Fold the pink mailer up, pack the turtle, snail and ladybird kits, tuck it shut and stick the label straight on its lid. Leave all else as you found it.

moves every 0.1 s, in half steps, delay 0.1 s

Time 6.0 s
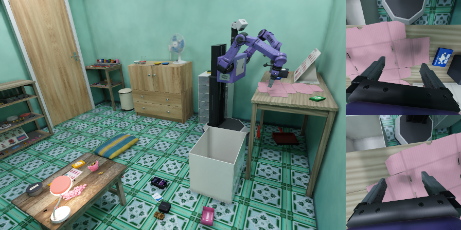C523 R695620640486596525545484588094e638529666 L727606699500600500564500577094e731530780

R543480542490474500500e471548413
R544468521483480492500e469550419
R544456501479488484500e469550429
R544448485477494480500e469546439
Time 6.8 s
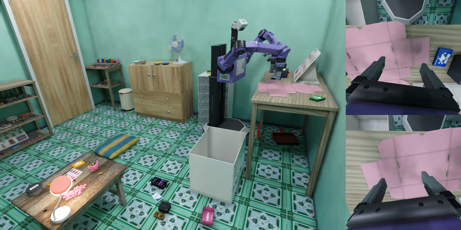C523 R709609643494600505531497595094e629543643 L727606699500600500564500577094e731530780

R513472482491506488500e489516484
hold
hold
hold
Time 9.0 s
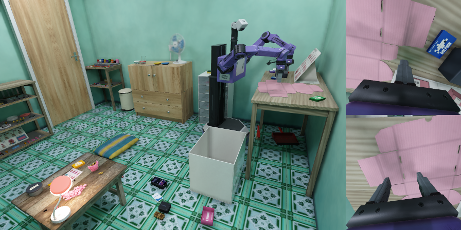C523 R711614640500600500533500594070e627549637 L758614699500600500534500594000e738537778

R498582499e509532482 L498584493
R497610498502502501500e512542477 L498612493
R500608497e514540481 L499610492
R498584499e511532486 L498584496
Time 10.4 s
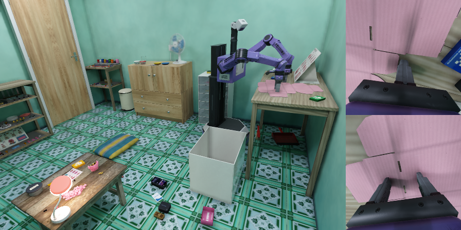C523 R710634640500600500534500594070e630557633 L757635697500600500534500594000e742543771

L498488489486502505500
L497478488478500509500
L495472486472500511500e523506560
L493466482465500514500
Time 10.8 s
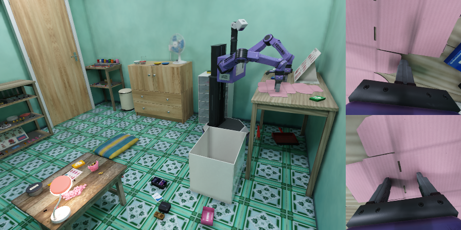C523 R710634640500600500534500594070e630557633 L756634696498600495534505594000e743543773

L491462476459500514500
L486460465459500514500
L482462454462500514500
R500510500 L477472438469500512500
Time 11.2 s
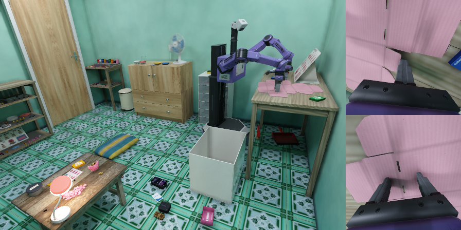C523 R710634640500600500534500594070e630557633 L755628693491597476533526591000e747545783

L471486423474500511500
L466508412
L469522412e503522432
L475534424e500522430
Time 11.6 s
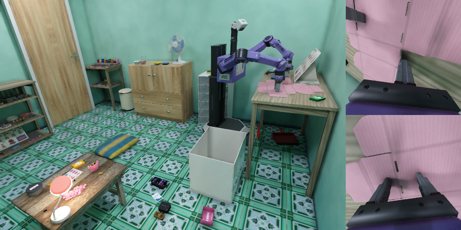C523 R710634640500600500534500594070e630557633 L751625683486591462531541586000e748547782

L478544436
L485538456
L493522480
L506482515501500498500
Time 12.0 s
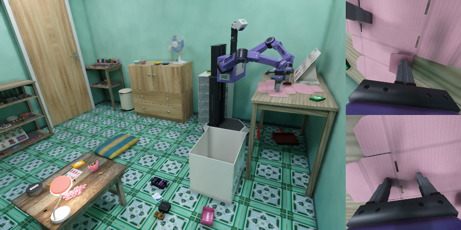C523 R710634640500600500534500594070e630557633 L748631672486591461531542585000e748550771

L518448549507500498500
L523430582518500493500
L517432603527500490500e477450568
L498442616534500488500
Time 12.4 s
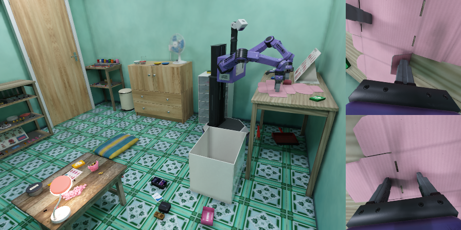C523 R710634640500600500534500594070e630557633 L749625677487592463532539586000e747547776

L474454618537500488500
L442472607534500488500
L416492592530500490500e449448532
L397508577526500492500e449454522
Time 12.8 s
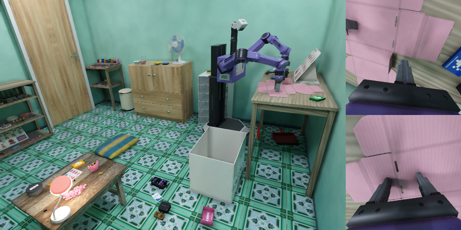C523 R710634640500600500534500594070e630557633 L746617695493598480534521592000e741538786

L387516570522500494500e450458513
L383518565519500494500e447460508
L384522561518500496500e447462500
L393538549515500496500e454470485
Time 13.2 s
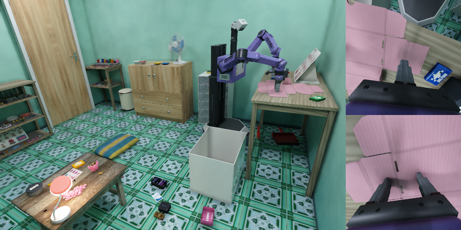C523 R710634640500600500534500594070e630557633 L729618707498600492534509594000e733531788

L408552539512500497500e463478470
L439546524510500497500
L468528513506500499500
hold
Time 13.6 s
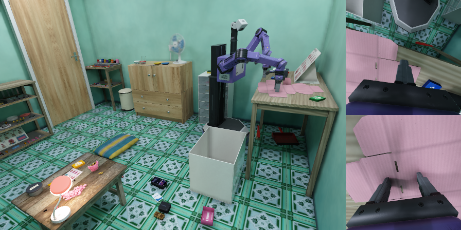C523 R710634640500600500534500594070e630557633 L714625714500600499534501594000e726526785

hold
hold
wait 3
L504502495
hold
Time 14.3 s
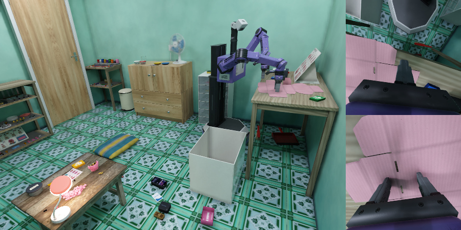C523 R710634640500600500534500594070e630557633 L712626715500600500534500594000e726526784

hold
hold
hold
L500528490500502500500
L499552484500504500500
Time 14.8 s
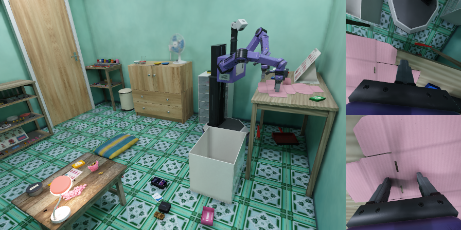C523 R710634640500600500534500594070e630557633 L712626714500600500534500594000e726526784

L499558484
L501544488
L500524490
L498512489
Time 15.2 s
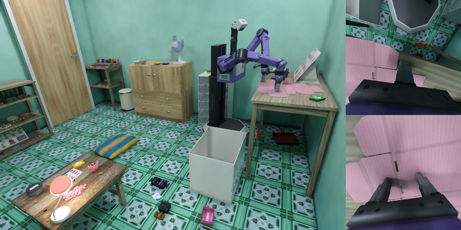C523 R710634640500600500534500594070e630557633 L712634712500600500536500593000e726528777

L496504485
L495502484
L497496488495500504500
L498490489488500506500e515504524
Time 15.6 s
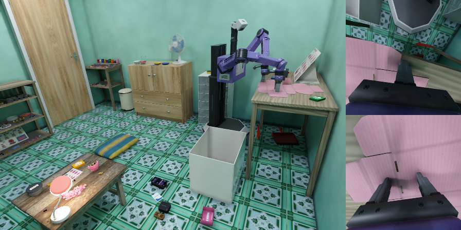C523 R710634640500600500534500594070e630557633 L711635711500600500536500593000e726528775

L498480489478500509500e523504550
L498472486470500510500e526506565
L496466482465500514500
L494462475461500516500
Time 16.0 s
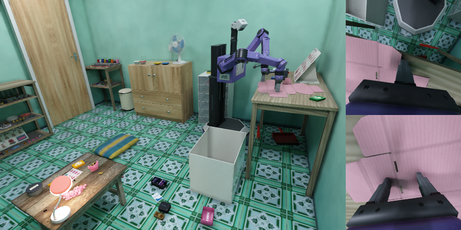C523 R710634639500600500534500594070e630557633 L711633710497600492536509593000e728528780

L489462464461500516500
L486462452461500516500
L478472436468500513500
L474484425474500511500
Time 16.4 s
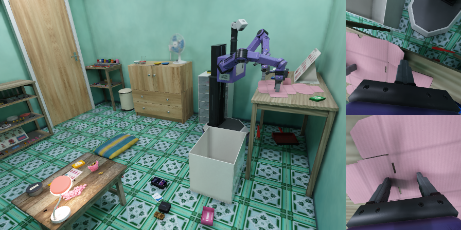C523 R710634640500600500534500594070e630557633 L710627706489595471534531589000e732530790

L471502418
L470520417e489502414
L471536426e486506409
L476542439e485508416
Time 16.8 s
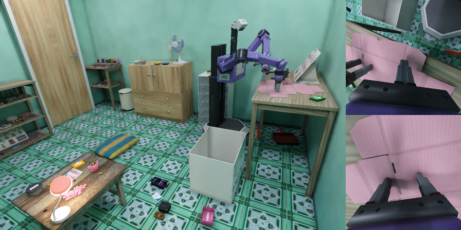C523 R710634640500600500534500594070e630557633 L705626694485591461533541585000e732531783

L484536458e487508440
L493520480e493504470
L508484513501500498500e503496522
L522450544507500498500e511490568
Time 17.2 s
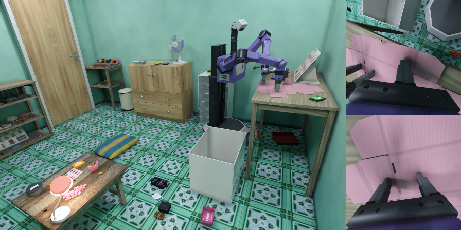C523 R710634640500600500534500594070e630557633 L702631686485591461533542585000e730532772

L542430564519500492500e512488584
R497504498500502500483 L558432566531500488521e506492565
R482482487 L574450535542500484500e498496509
R461456476500504500469 L585474497548500483540e493506450
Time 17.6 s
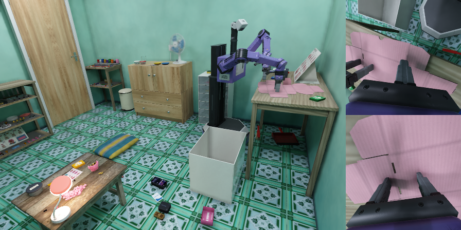C523 R710634640500600500534500594066e630557633 L707623694488594468534534588003e732530782

R432446461 L588504459545500484535e493518402
R407456457500502500482 L583530437538500486527e494532378
R391470455 L567560438528500489500e498542383
R386480455500500503484 L550582450520500490500e503548400
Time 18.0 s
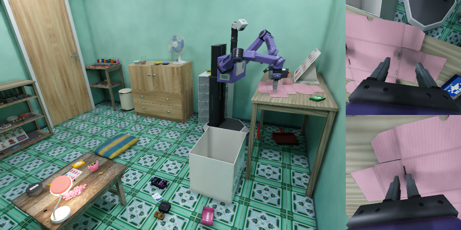C523 R702628635501600500536500593016e619555632 L721621691496600491536510593070e731532772

R390490460 L530582470512500494500e506542429
R400500470 L515566486
R429504481 L506542495
hold
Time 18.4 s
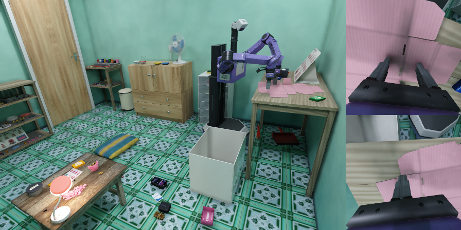C523 R684626628500600500536500593000e601559630 L727633684500600500536500593070e732539759

R485502496
hold
hold
hold
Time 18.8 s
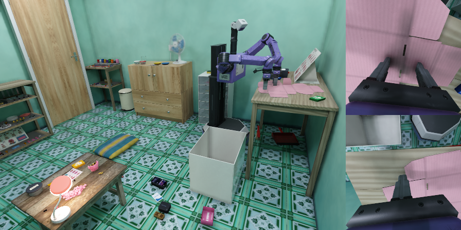C523 R679626627500600500536500593000e596561630 L727634684500600500536500593070e732540758

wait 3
R502502497
hold
hold
R501500498
hold
hold
R503528490500498500500 L502512501
R503552482500496500500 L502514501
R503560482 L502516501
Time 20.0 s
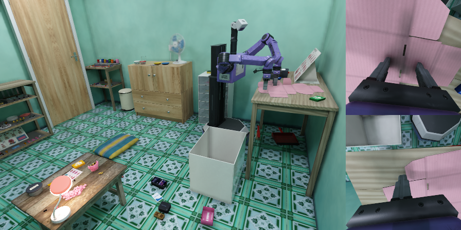C523 R679626627500600500536500593000e597561630 L727634684500600500536500593070e732540758

R503546490
R503526500
R505512506e501510496
R506504512e501504498
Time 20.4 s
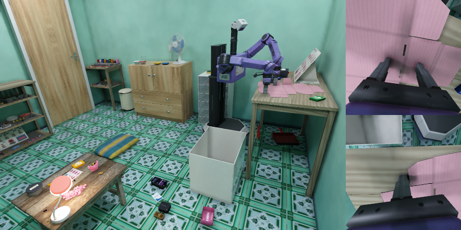C523 R679635625499600500534500594000e598563629 L727634684500600500536500593070e732540758

R508500513501500498500
R506496512508500496500
R507490508516500495500
R506482509528500489500
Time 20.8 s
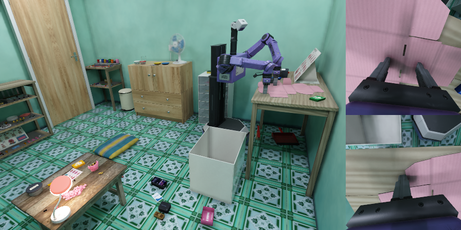C523 R680635626500600500534500594000e598564629 L727634684500600500536500593070e732540758

R507476510538500486500
R511472516545500484500
R513470522548500483500
R516472532545500484500
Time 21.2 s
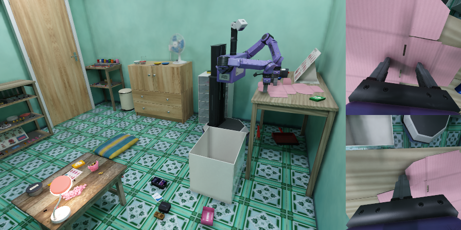C523 R680632627506598517533482592000e595567629 L727634684500600500536500593070e732540758

R520474543542500484500
R527480560530500490500 L501516498
R528482569e507500498
R531496578506500499500
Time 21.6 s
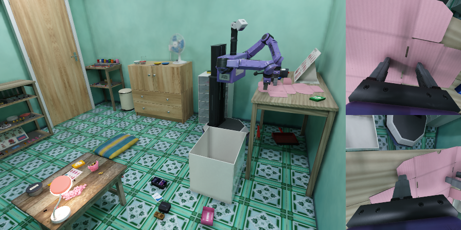C523 R683627633514591538531459586000e594569628 L727634684500600500536500593070e732540758

R531514581500500500500
R529528574
R524538561
R517532540
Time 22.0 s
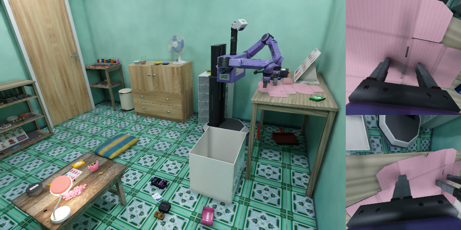C523 R687628646514591540531458585000e597567628 L727634684500600500536500593070e732540758

R510520520500500500500
R498482483497500500500
R486448449493500502500
R482430414482500507500
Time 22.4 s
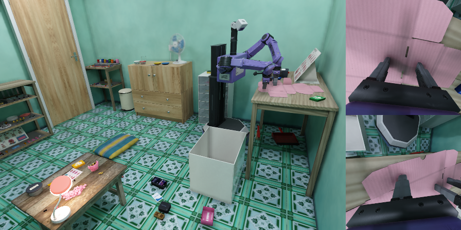C523 R689631651514591540531458585000e599566628 L727634684500600500536500593070e732540758

R486432392473500510500e500474510
R506444379465500514500
R531456378464500515500
R562474391468500513500
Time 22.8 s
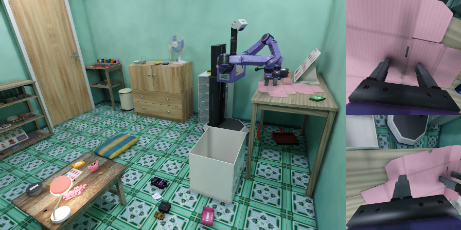C523 R686621638511594531532467589000e598563629 L727634684500600500536500593070e732540758

R588492406472500511500e616468509
R607508421477500508500e630484510
R617516431480500507500e640500513
R624520435482500507500
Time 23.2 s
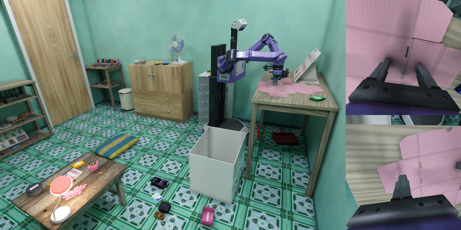C523 R698617620504599513534487593000e614557631 L727634684500600500536500593070e732540758

R623526440484500505500
R614540451485500504500
R598554463486500502500
R568548479
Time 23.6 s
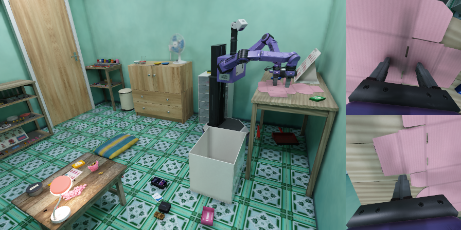C523 R716620611500600504534496594000e637559635 L727634684500600500536500593070e732540758

hold
hold
hold
hold
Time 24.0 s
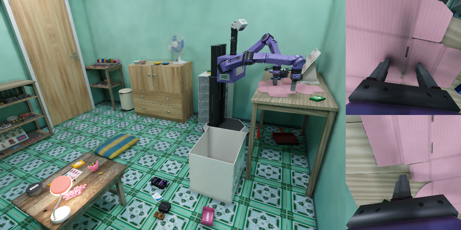C523 R724626608500600500534500594000e647564638 L727634684500600500536500593070e732540758

hold
hold
hold
R502504497
hold
hold
R504504498
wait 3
R502532504
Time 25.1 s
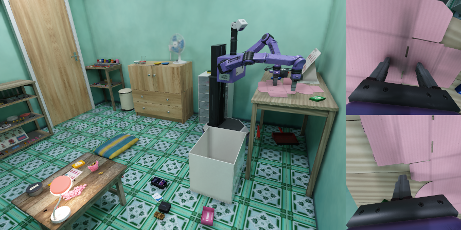C523 R725626608500600500534500594000e647564638 L727634684500600500536500593070e732540758

R503556510500502500500
R503564510e500522490
R504548505
R505528506
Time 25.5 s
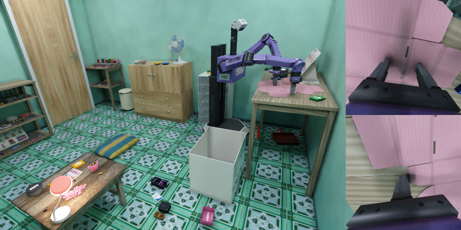C523 R725632609500600500535500594000e647566637 L727634684500600500536500593070e732540758

R506514509
R508508513
R510506517503500500500
R508502516508500499500
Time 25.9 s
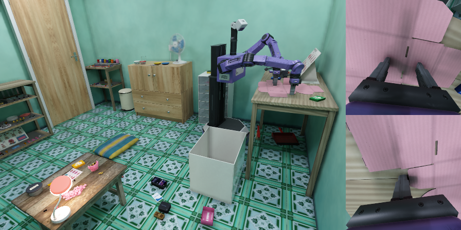C523 R725635610500600499535500594000e647567636 L727634684500600500536500593070e732540758

R507494510516500495500
R507486508526500492500
R507476510531500488500
R510468517538500486500
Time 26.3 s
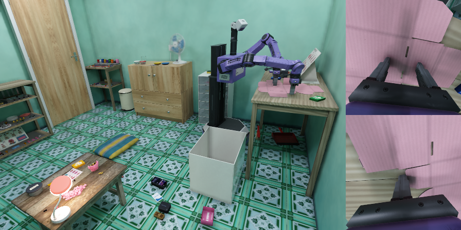C523 R725634611502600506535494593000e646567636 L727634684500600500536500593070e732540758

R512466524541500486500
R516464535541500486500
R521468548538498486500
R529476567531498488500
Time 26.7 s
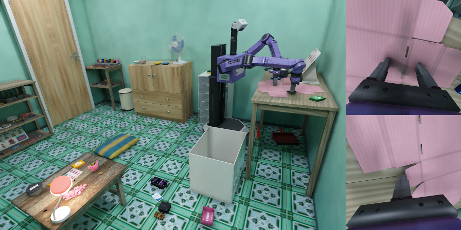C523 R726629613509596525535473590000e645570635 L727634684500600500536500593070e732540758

R533488580523498492500
R534502581514500495500e498500499
R534520581
R530538573
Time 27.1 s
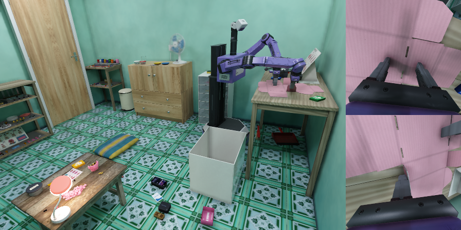C523 R731625625514591538532459586000e645570635 L727634684500600500536500593070e732540758

R525544559
R516538539
R508520519
R495484484499500502500
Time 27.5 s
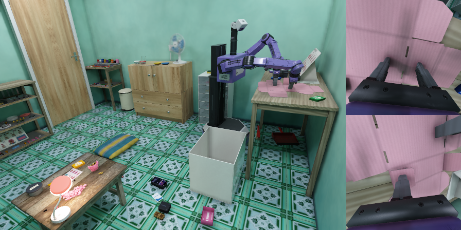C523 R735631635514591539532458585000e646571635 L727634684500600500536500593070e732540758

R483450450493500502500
R463432420484500505500
R445432406474500511500
R423444412468500513500e449456491
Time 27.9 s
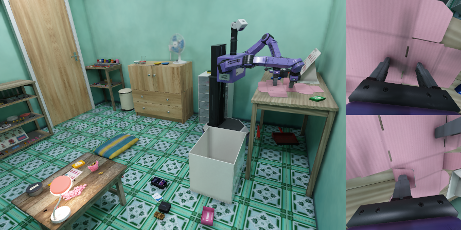C523 R732626630514592536533462586000e645568635 L727634684500600500536500593070e732540758

R403456427464500515500
R385476456468500513500
R376492485473500512500
R373508509478500509500
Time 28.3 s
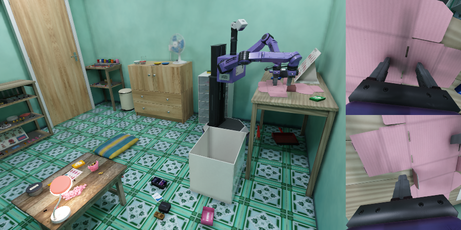C523 R718618618507598518535480592000e635561633 L727634684500600500536500593070e732540758

R370516523483500510500e370486487
R370520530484500508500e370500490
R375524533487500508500e375512493
R389540534488500506500e392522497
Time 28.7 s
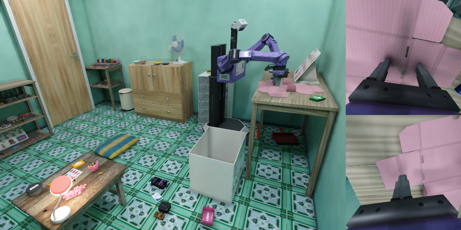C523 R697619620503600507536492593000e614557631 L727634684500600500536500593070e732540758

R409552534491498506500e412530497
R441546525494498505500
R469530514
R490514507
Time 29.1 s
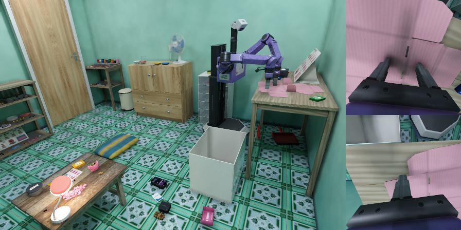C523 R682625625501600500535499594000e598561630 L727634684500600500536500593070e732540758

hold
hold
hold
R500532500
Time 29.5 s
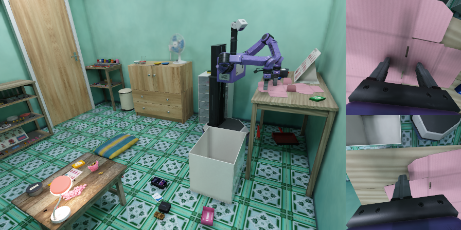C523 R680626627500600500535500594000e597561630 L727634684500600500536500593070e732540758

R497556500500502500500
R496562502
R499548502
R502528504
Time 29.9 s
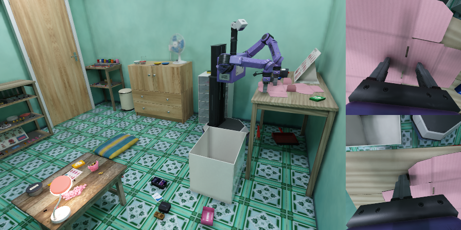C523 R679633627500600500536500593000e597563629 L727634684500600500536500593070e732540758

R506514509
R508506513
R510506517503500500500
R509500514510500497500
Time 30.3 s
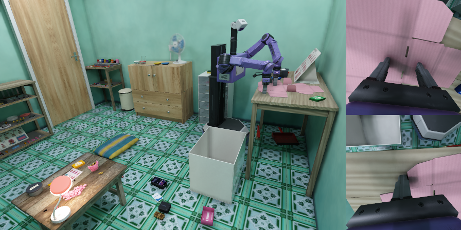C523 R680635628500600499536501593000e598563629 L727634684500600500536500593070e732540758

R507494510516500495500
R507484508524500491500
R507474508531500488500
R510468513536500485500
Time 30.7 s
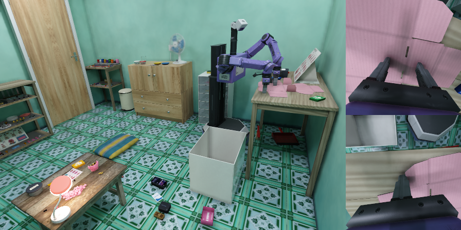C523 R680634629502600508535492593000e597564629 L727634684500600500536500593070e732540758

R513464520539502484500
R516464529539502484500e482524497
R522466541538502486500
R528474559531500488500
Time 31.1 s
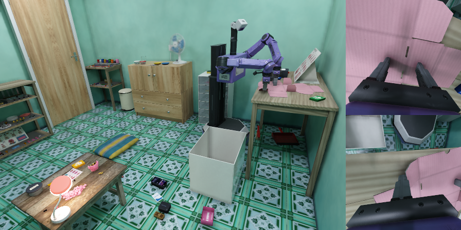C523 R681628632510596527534471589000e594567629 L727634684500600500536500593070e732540758

R533484572522500491500
R534500581514500495500
R534518581
R529536572
